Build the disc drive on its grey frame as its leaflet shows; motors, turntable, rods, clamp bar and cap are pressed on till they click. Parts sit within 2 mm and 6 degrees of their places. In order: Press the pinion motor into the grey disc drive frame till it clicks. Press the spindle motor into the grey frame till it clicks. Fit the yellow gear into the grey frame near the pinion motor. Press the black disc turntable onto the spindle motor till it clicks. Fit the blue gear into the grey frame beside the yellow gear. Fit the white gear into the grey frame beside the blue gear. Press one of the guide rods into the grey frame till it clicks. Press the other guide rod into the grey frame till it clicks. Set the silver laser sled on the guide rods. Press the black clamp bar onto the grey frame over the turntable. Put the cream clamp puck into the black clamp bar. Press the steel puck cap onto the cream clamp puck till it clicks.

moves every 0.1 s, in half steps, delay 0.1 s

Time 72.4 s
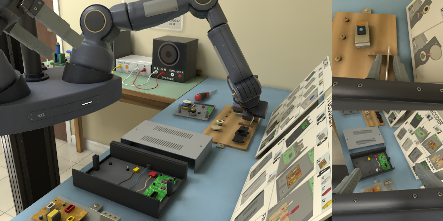C523 R455525374565567535567469433110e363447396 L585610498535571561587500450022e527505492

hold
hold
hold
hold
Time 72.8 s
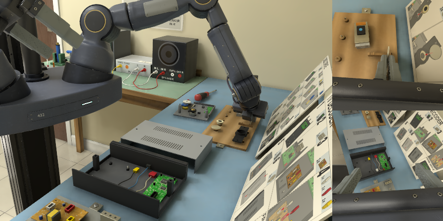C523 R455525374565567535567469433110e363447396 L585610498536571561586500449003e527505492

hold
hold
L498480502
L498464502
L492456503498498500500
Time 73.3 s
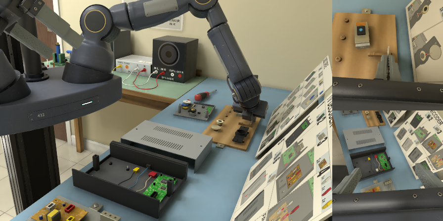C523 R455525374565567535567470433110e363447396 L585607498536571561586500449002e526502492

L479458511498498502500
L452472527496494504500
L427490541494492504500
L410500552492490503500
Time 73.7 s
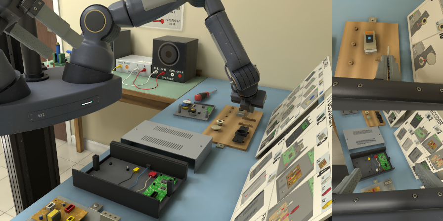C523 R455525374565567535567470433110e363447396 L580601501534572560587500451002e524495496

L400500555490490505500
L398500557490488505500e473460548
L398502555490488505500
L402502554490490505500
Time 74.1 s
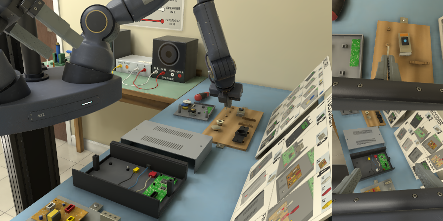C523 R455525374565567535567470433110e363447396 L560601512527577557591499457002e518486504

L408502550492490505500
L427510539494492504500
L452520527496494502500
L479526513
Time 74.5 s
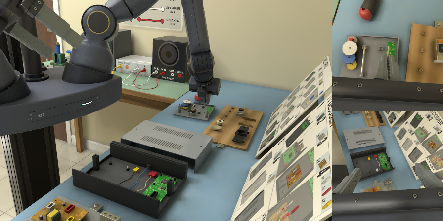C523 R455525374565567535567469433110e364447396 L541603523521582554593500464002e514481512

L492526503
L498514500
L498504500
hold
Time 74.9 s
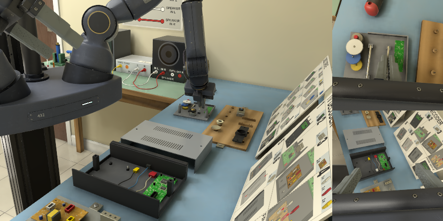C523 R455525374565567535567470433110e364448396 L539607524520582553594500465002e516484512

hold
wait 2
L500498500
hold
L500498500
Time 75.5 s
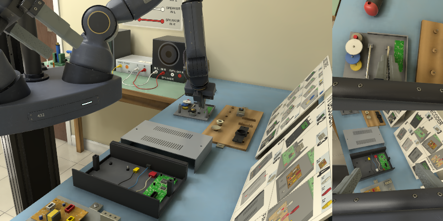C523 R455525374565567535567469433110e363447396 L540607524520582553594500465002e516484512

hold
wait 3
L498502502
L498504504
L498506504
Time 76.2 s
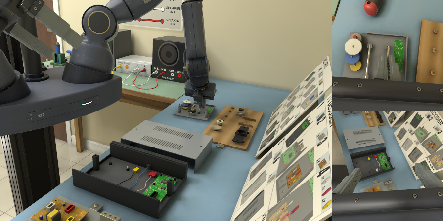C523 R455525374565567535567469433110e363447396 L540608524520582553594500465002e516484512

L498506504
L498506502
L498504500
L498504500
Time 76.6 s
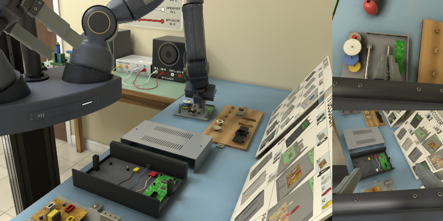C523 R455525374565567535567469433110e363447396 L540609524520582553594500465002e517485512

L498506500
L498508502
L498510502
L498514502
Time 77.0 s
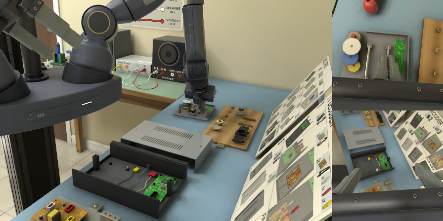C523 R455525374566567535567469433110e364447396 L540610524520582554594500465002e517486512

L498516502
L498500502
hold
hold
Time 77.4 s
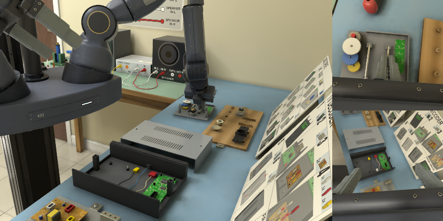C523 R455526374565567535567470432110e364448396 L540610524520582554594500465003e517487512

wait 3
L498498500500500500510
L498498500500500500507
hold
hold
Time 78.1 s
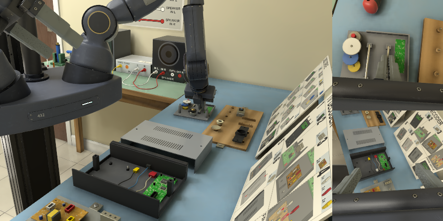C523 R455525374565567535567469433110e363448396 L540610524520582554594500465002e517487512

hold
hold
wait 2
L498482502
L500466500
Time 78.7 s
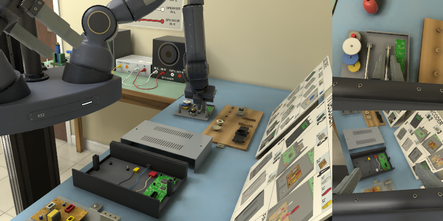C523 R455525374565567535567469433110e363447396 L540610524520582553594500465009e517486512

L506458498
L520462497498500500533
L549476491
L577490485500498500500
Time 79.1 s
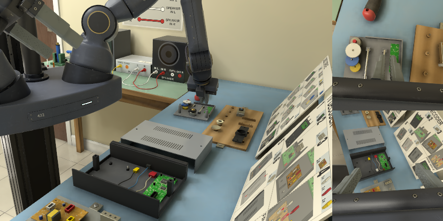C523 R455525374565567535567469433110e363447396 L543602524520583553594500465009e513480512

L600498481500496502500
L608500479
L607502481498496500500
L597502482
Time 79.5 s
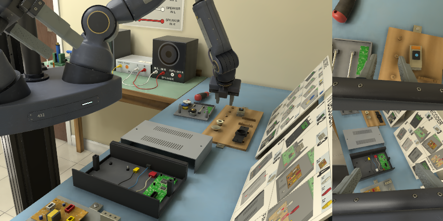C523 R455525374565567535567470433110e364448396 L564602520518583553594501467042e517485510

L575504487
L547504491
L522502495
hold
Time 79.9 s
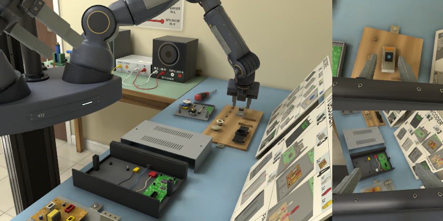C523 R455525374565567535567469433110e363448396 L578603517517583553595501468042e522494508

hold
hold
L500512506500498500500
L501524510500496498500
L501528512
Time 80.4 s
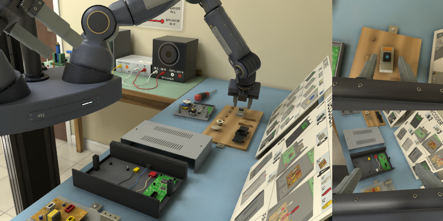C523 R455525374565567535567469433110e363447396 L579604518517583553595500468042e522495508

L499522508
L500514506
hold
hold
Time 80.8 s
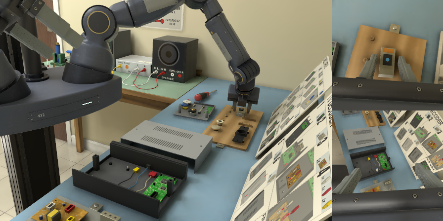C523 R455525374565567535567469433110e363447396 L579609519517583553595500470042e524499508

L496496500500500500460
L496496500500500500460
L498498500500500500460
L498498500500500500460
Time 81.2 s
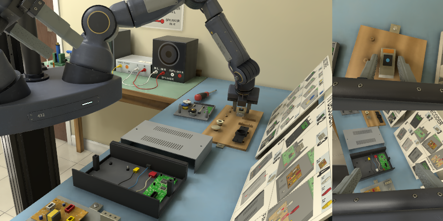C523 R455525374565567535567469433110e363447396 L579609520517583553595500470029e524499508

hold
hold
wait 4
L498482500
L498464500
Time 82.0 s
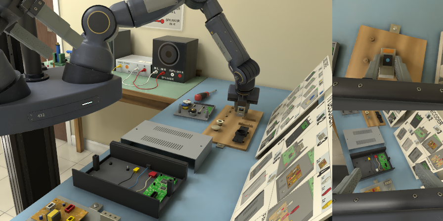C523 R455525374565567535567469433110e363447396 L579609520517583553595500470029e524499508

L494452500498506500500
L486456503500514500500e479458519
L471472508500530500500
L457488509500548500500
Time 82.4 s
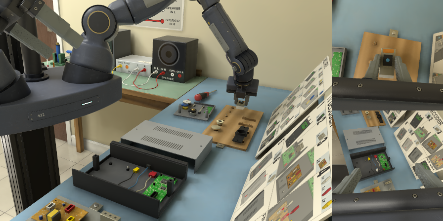C523 R455525374565567535567469433110e363447396 L578601520521583552593500463029e521492510

L445498508500562498500
L439498508500566500500
L433500508500570500500e459462543
L435500508500568500500e455478573
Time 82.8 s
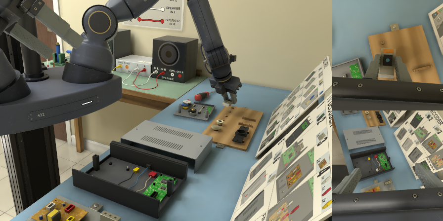C523 R455525374565567535567470433110e364447396 L565600522544583535562500422029e511479517

L433500506500570500500e450488589
L434498504500572500500e444492590
L434498502500572500500
L432498503500570500500
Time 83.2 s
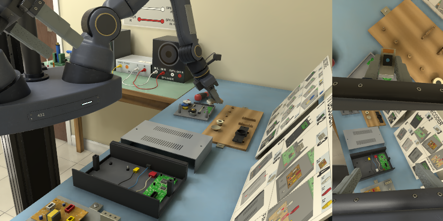C523 R455525374565567535567470433110e364447396 L551601523555583509517500401029e500477535

L432496503500570498500
L436498504498566498500
L448506505500552498500
L466516506500534498500
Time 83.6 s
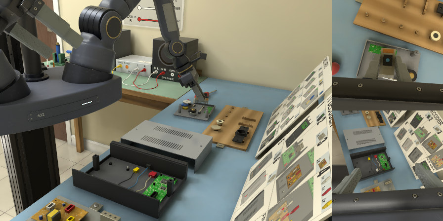C523 R455525374565567535567470433110e364447396 L538600524554583486476499403029e487479549

L484522501500518500500
L494522502
L500512500
L500504500
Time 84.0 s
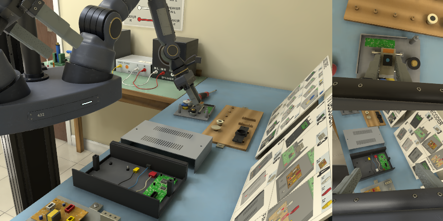C523 R455525374565567535567469433110e364447396 L535605524552583480464499407029e481485558

hold
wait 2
L498500500
L498502500
L498504502
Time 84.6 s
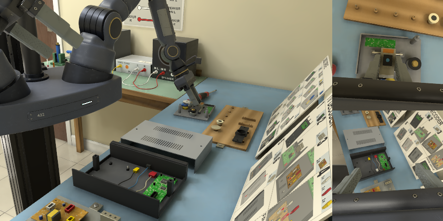C523 R455525374565567535567469433110e364447396 L535605524552583480465500406029e481485558

L498504502
L498506500
L498508500
L498508500
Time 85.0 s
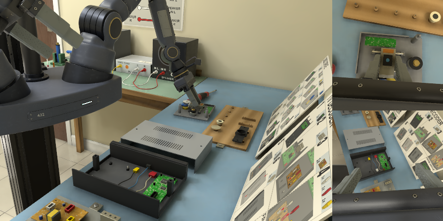C523 R455525374565567535567469433110e364447396 L535607524552583480465499406029e482486558

L498508500
L498508500
L498506500
L498498500
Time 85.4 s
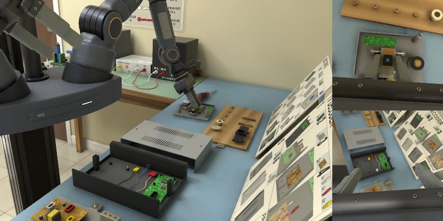C523 R455525374565567535567469433110e364447396 L535608524552583480465500406029e483488559

hold
hold
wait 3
L498498502500500500510
L498498502500500500508
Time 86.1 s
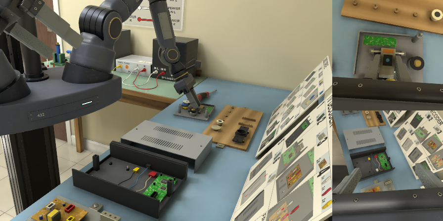C523 R455525374565567535567469433110e364447396 L535608524552583480465500406029e483488559

hold
hold
hold
hold
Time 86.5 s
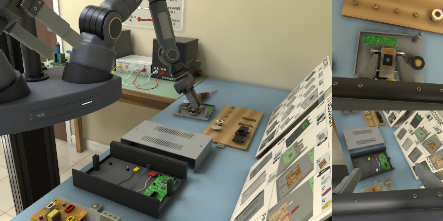C523 R455525374565567535567469433110e364447396 L535608524552583480465499406037e483488559

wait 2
L498482500
L500466498
L503458490
L510462477502500500511
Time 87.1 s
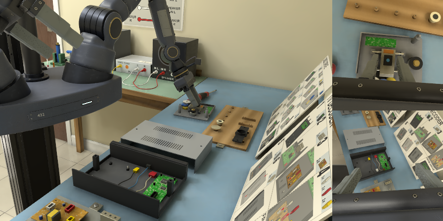C523 R455525374565567535567469433110e364447396 L535605524552583480465500406037e481485558

L527474450502502500500
L543490421500504500500
L555498399500506500500
L561500390502506502500
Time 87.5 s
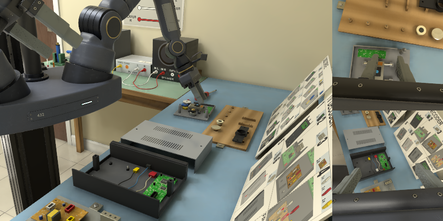C523 R455525374566567535567469433110e364447396 L542600511551583479463500407048e493479544

L562498388502506502500
L562498384
L560498386500506500500
L560498386500506502500e552500383
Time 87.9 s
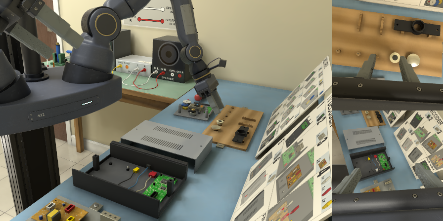C523 R455525374565567535567469433110e364447396 L554600491550584479460500408048e506479529

L551502401500506502500e539504392
L542506419e530512416
L525512450e522516447
L509512479502502500500e514514477
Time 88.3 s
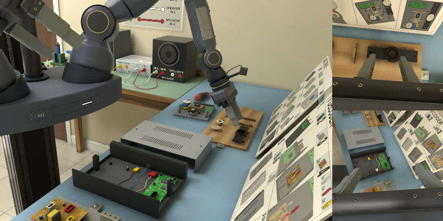C523 R455525373565567535567469433110e363447396 L566602468548585477457500410048e515481505

L502508494e506510494
Le502504498
hold
hold
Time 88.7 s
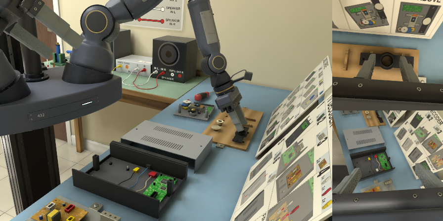C523 R455525374565567535567469433110e363447396 L567604467548585477456501410048e516482504

L502508498498500500500
L504518498
L506520498
L504516498
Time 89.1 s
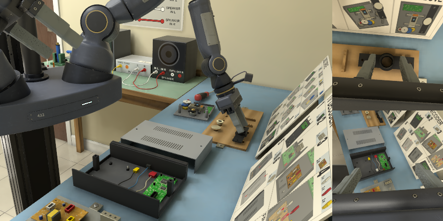C523 R455525374565567535567469433110e363447396 L568605467548585477456500410048e517484505

L500508498
hold
hold
L498498500498500498460
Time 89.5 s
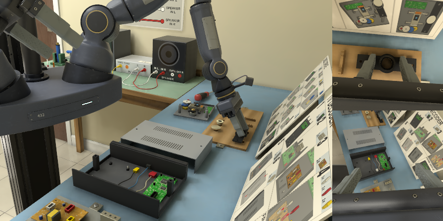C523 R455525374565567535567469433110e363447396 L568608466548585477456500410048e519487505

L498498500498500498460
L498498502500500500460
hold
L500498500500500500463
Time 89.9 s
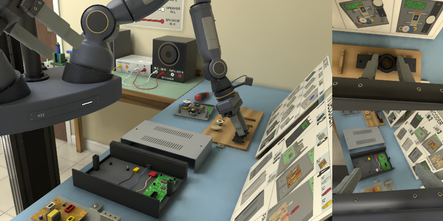C523 R455525374565567535567469433110e363447396 L568608466548585476456500410033e519487506

hold
hold
L498498502
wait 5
L498478500
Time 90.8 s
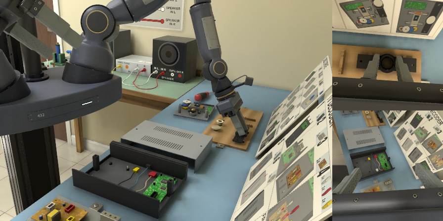C523 R455525374565567535567469433110e363447396 L569608466548584476456500410032e519487506

L498458502
L494446504500496500500
L489448509500488500500
L478466527500470500500
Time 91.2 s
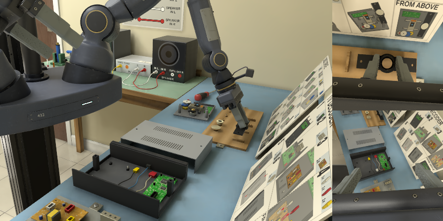C523 R455525374565567535567469433110e363447396 L568598467549584478459500409032e513478504

L463488546500454500500e482470469
L452498561500438500500e486478465
L445498571500428500500
L443498572502426500500
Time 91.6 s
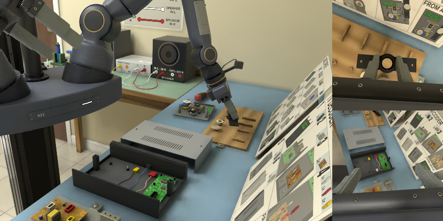C523 R455525374565567535567469433110e364447396 L560597477553584496493499400032e511474499

L441500574502426500500
L439500574502426500500
L437500572500426500500
L437500570500426500500
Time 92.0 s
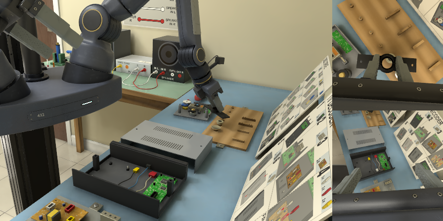C523 R455525374565567535567470433110e364447396 L548597492548584524546499411032e509471495

L437500568500428500500
L437502566500430500500
L440504560500434502500
L453504547500450502500
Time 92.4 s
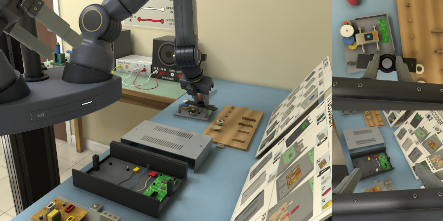C523 R455525374565567535567469433110e364447396 L535597507530584545584499446032e509471495

L470504530500466500500
L485502515500484500500
hold
hold
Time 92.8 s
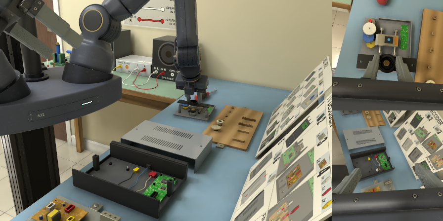C523 R455525374565567535567469433110e364447396 L530598512519585550594500465032e509472497

hold
L498500500
L498504502
L498506502
L498506502
L498506500
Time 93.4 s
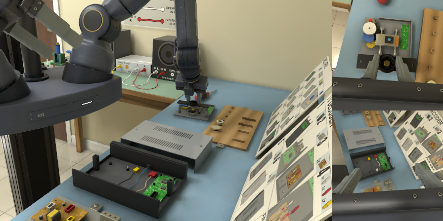C523 R455525374565567535567469433110e364447396 L530599512519585550594500465032e510472497

L500508500
L500510500
L498510502
L498510502
